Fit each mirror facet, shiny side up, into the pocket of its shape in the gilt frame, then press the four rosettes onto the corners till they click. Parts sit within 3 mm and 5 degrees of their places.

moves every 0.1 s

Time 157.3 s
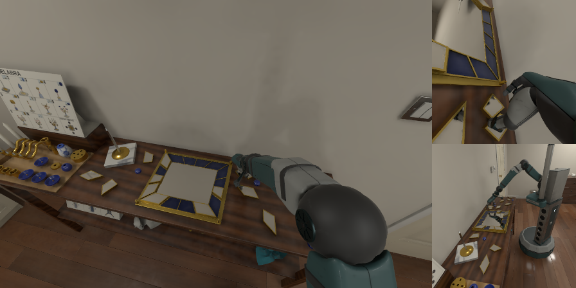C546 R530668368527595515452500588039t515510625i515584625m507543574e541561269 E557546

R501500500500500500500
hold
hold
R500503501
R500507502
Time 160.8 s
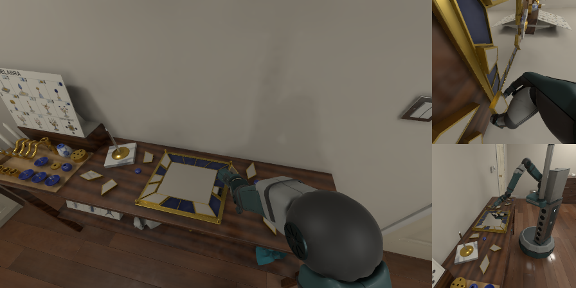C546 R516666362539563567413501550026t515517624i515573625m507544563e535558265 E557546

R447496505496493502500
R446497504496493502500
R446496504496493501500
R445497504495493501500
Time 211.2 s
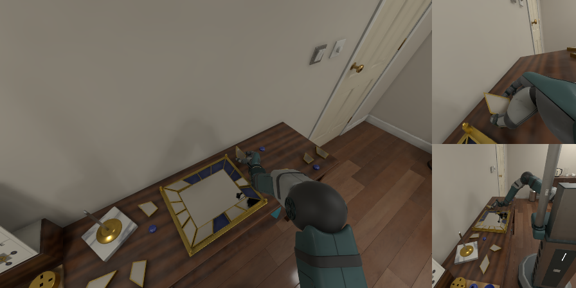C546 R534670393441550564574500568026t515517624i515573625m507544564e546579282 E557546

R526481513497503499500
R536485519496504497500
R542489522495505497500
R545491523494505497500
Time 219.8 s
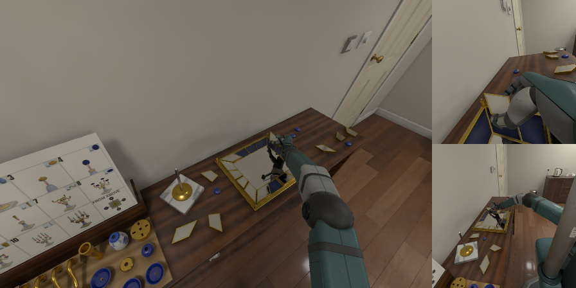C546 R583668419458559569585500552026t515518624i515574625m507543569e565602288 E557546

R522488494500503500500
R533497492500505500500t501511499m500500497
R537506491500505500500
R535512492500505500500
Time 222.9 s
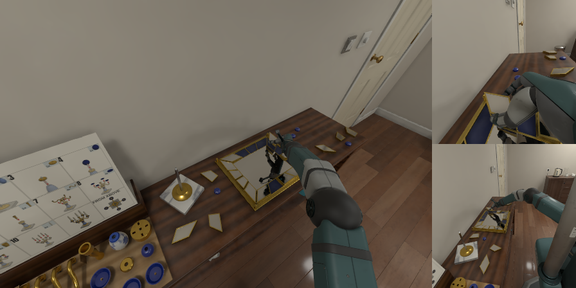C546 R579665415456567560584506554026t515518624i515574625m507544564e564595287 E557546

R499502501493498499500
R499502501495498499500
R500505500497499500500
R500508500
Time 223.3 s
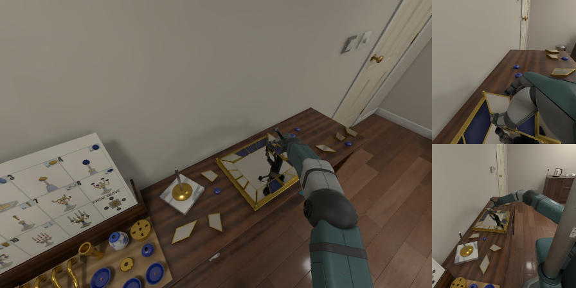C546 R579667416456572554583509556026t515518624i515574625m507544564e564598288 E557546

R500509500500500500500
R500508499
R501507498
R501505497
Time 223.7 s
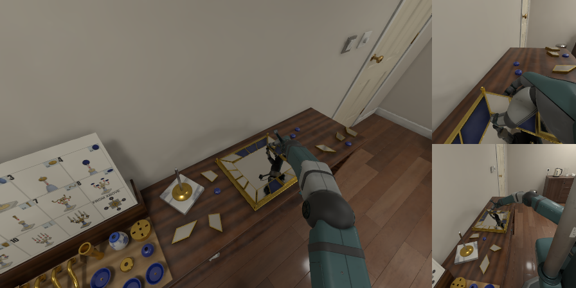C546 R579671415456572553583510555026t515518624i515574625m507544564e564600288 E557546

R501504497
R501503497
R500503500
R500503502
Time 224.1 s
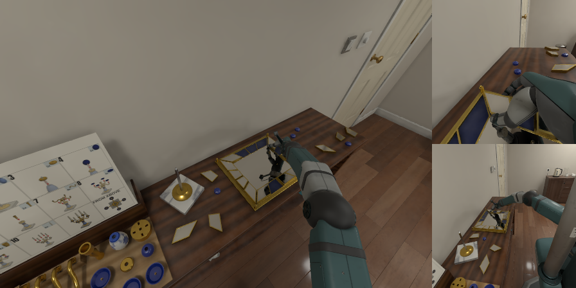C546 R579672415456572554583509555026t515518624i516574625m507544564e564600288 E557546

R499503503
R499502504
R499502504
R499502503
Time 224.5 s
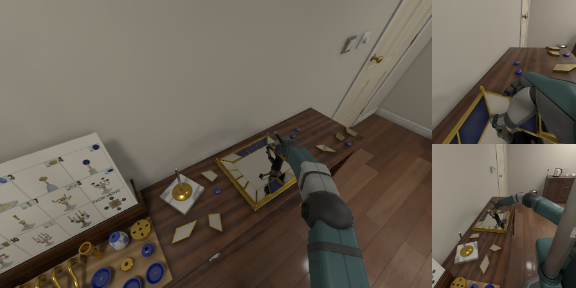C546 R579672416456572553583509555027t514516625i516573625m507544564e564602289 E557546

hold
R499502500t502509499i501494499m500501499
Rt500503500i500498500m500500499
R500502500t500499500i500501500m500499500
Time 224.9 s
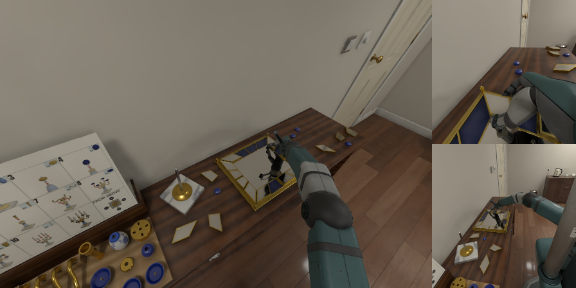C546 R579672416456572554583509555028t515516625i516573625m507545563e564602289 E557546

Rt500497500i500503500m500499501
Rt500495500i500505500
Rt500495499i499508500m500500505
R499501500t501498499i499508500m500500506
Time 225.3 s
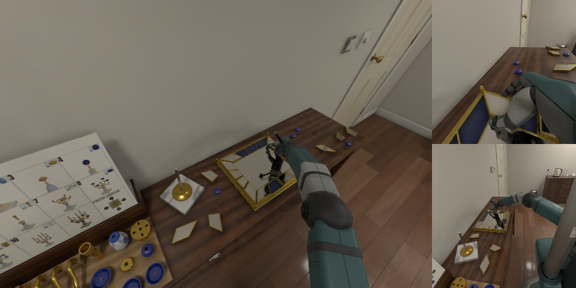C546 R579672416456572553583509555033t514511625i516576625m507544565e564602289 E557546

Rt501500500i499509500m500499507
Ri499509500m500500506
hold
Rt500501500i499508500m500500503
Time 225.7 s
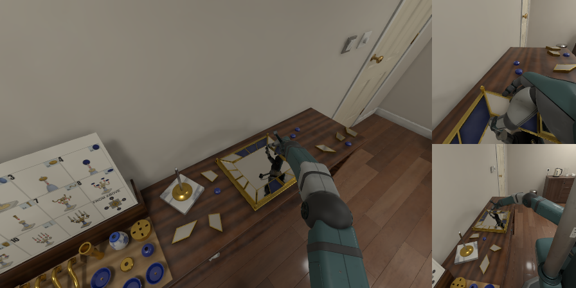C546 R579672416456572553583509556036t515511624i516581625m507543573e564602289 E557546

hold
Ri498507501
R500501500
R500497500
R502492500t500497500i499508499
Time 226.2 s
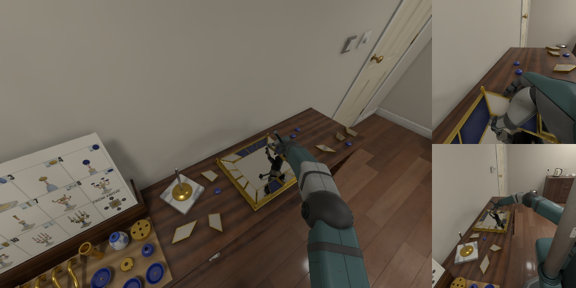C546 R579671416456572553583509555038t515512624i514587626m507543574e564602289 E557546

R506483498499500499500i500502499
R513478493499500498500i501497500
R525482487497500496500
R537488483496500494500
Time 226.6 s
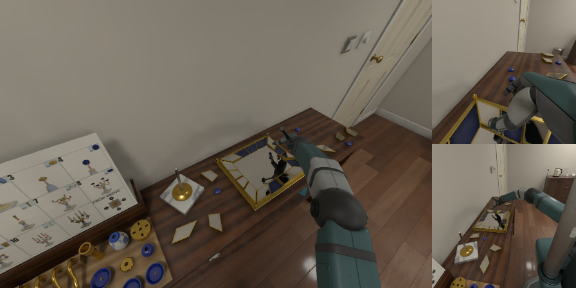C546 R587664412459576551583507555040t515509624i515585626m507543574e566595286 E557546

R544492480495499493500i500498500
R547494477494499492500
R548496476494499493500
R548496477494499493500
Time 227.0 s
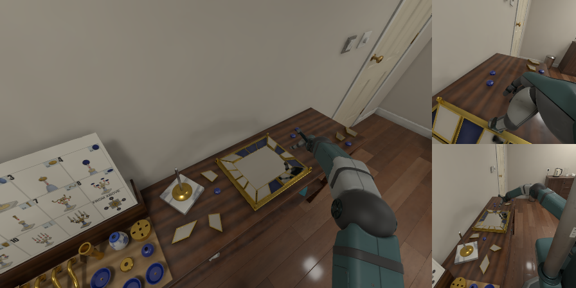C546 R607662402468584544583503556039t515509624i515584626m507543574e574589282 E557546

R548496477493499493500
R547496478494499494500
R541498481495499495500
R532502485495499496500
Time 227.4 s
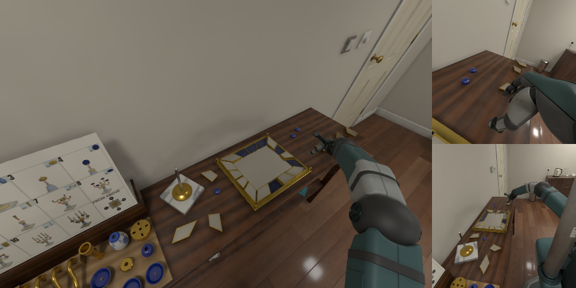C546 R626661393475590536582500557039t515509624i515584626m507543574e581588279 E557546

R520504491
R510504495499500499500
R504503498
hold
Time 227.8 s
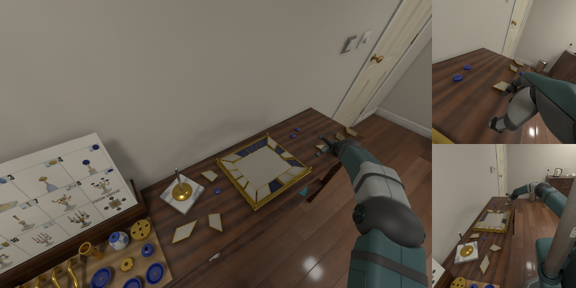C546 R630663391476591535582500557039t515509624i515584626m507543574e584589279 E557546

hold
hold
hold
B504500500
B517500501
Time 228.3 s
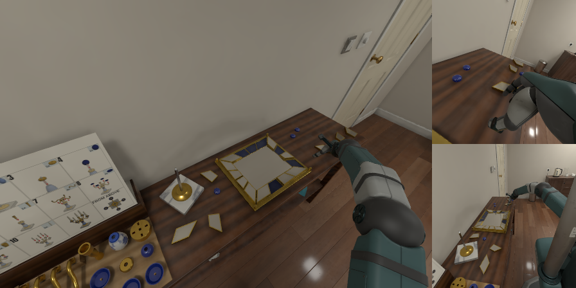C546 R630663391476591535582500557039t515509624i515584626m507543574e584589279 E557546

B533500501
R502503501 B544500501
B548500501
B545500502
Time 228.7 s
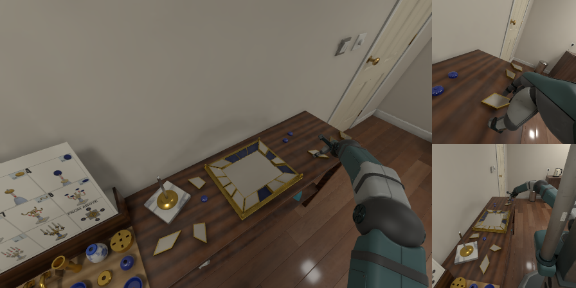C546 R630663391476591535582500557039t515509624i515584626m507543574e581589277 E557546

B533500501
B516500501
hold
hold
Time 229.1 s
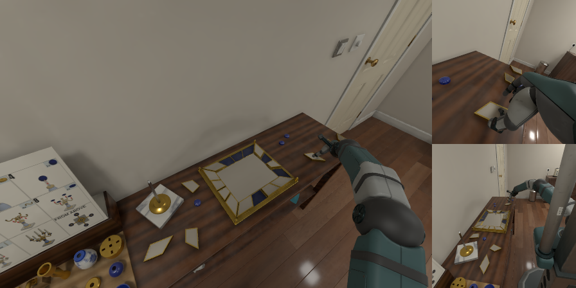C546 R630663391476591535582500557039t515509624i515584626m507543574e584589279 E557546

hold
hold
hold
R499504502
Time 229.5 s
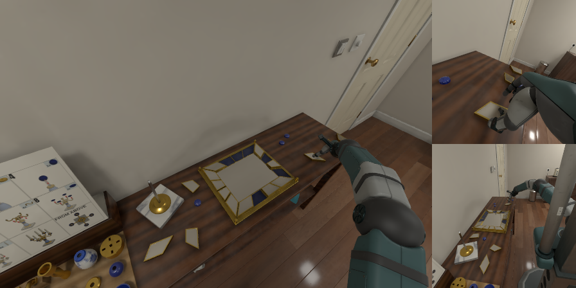C546 R630663391476591535582500557039t515509624i515584626m507543574e584589279 E557546

R499510504
R498516506500499500500
R497519508
R497520506
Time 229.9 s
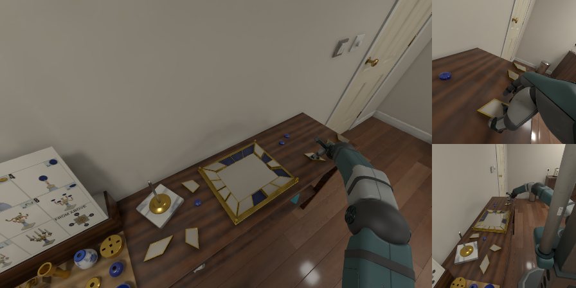C546 R629670394475591534582500558039t515509624i515584626m507543574e584595281 E557546

R499517503t500505500i500496500
R500511501
R500507500i500496500
Rt500504500i500495500
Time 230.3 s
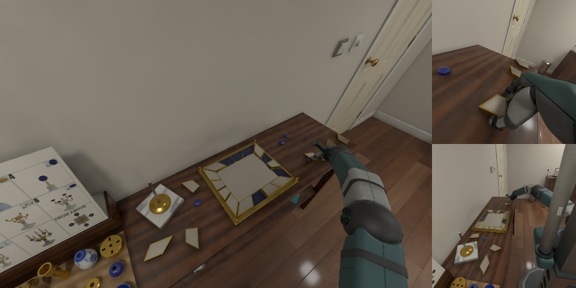C546 R629675395475591534582500558033t515513624i515580626m507543574e584600282 E557546

Ri500495500
Rt500503500i500495500
Rt500504500i500494500
Rt500504500i500494500
Rt500501500i500498500
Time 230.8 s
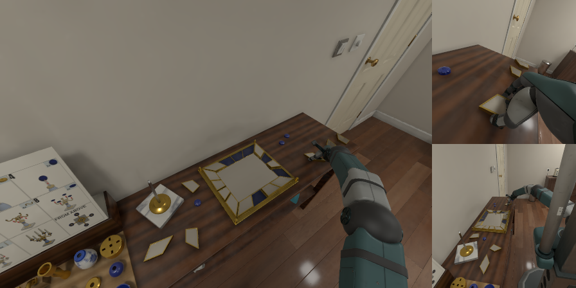C546 R629675394475591535582500558027t515516625i515574626m507543574e584600282 E557546

Rt500504500i501494499m500500499
R500499500t501509499i502491498m500500497
R500495500t501511498i502489497
R500488500i501490498m500500497
R500479500t501512498i501489498m500500497
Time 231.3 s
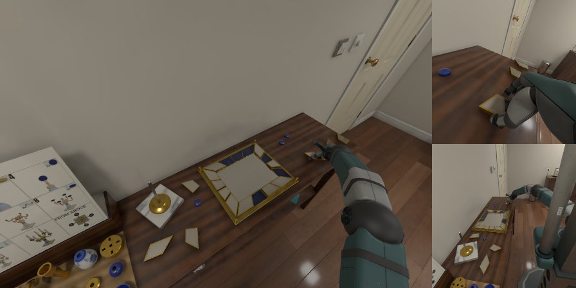C546 R629673394475591535582500558026t515517624i516573625m507543571e584598281 E557546

R500474500m500500497
R500477499m500500497
R500484499
R500492500m500500497
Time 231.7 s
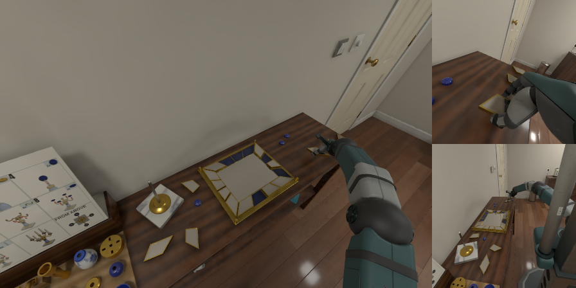C546 R629664394475591535582500558026t515517624i516573625m507543568e583593280 E557546

hold
Rm500500497
hold
hold
Rm500501499
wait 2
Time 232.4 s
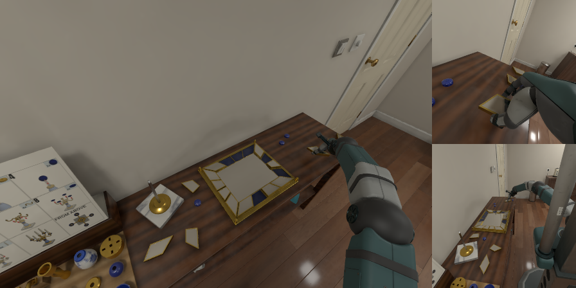C546 R629663395475591535582500558026t515517624i516573625m507544564e583593280 E557546

B497500500
B487500500
B472500499
B459500499
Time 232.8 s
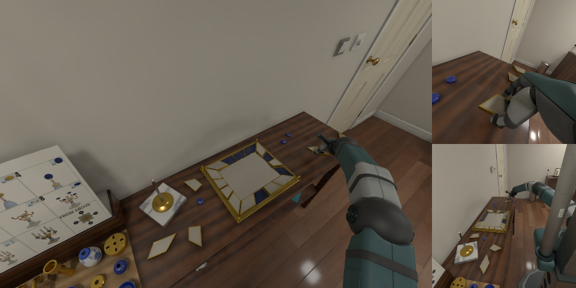C546 R628664394475591534582501558026t515517624i516573625m507544563e581593278 E557546

B449500499
B443500499
B440500499
B441500499
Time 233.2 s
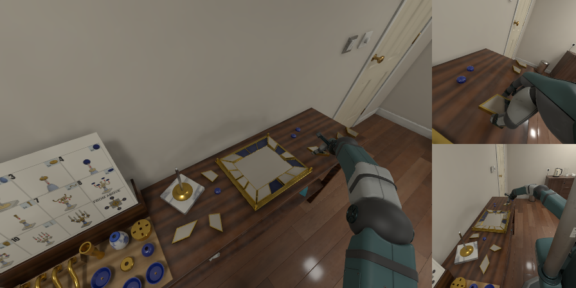C546 R629663395475591534582500558026t515517624i516573625m507544563e583593280 E557546

B447500499
B456500499
B468500499
B482500499
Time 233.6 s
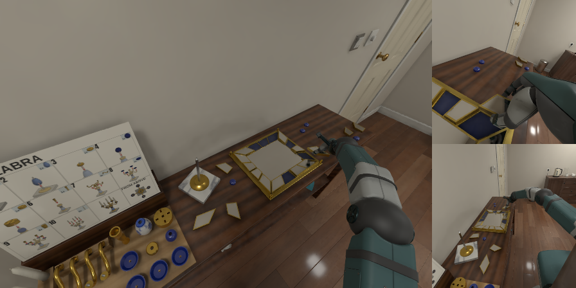C546 R629663395476591535582500558026t515517624i516573625m507544563e584593280 E557546

hold
hold
hold
hold
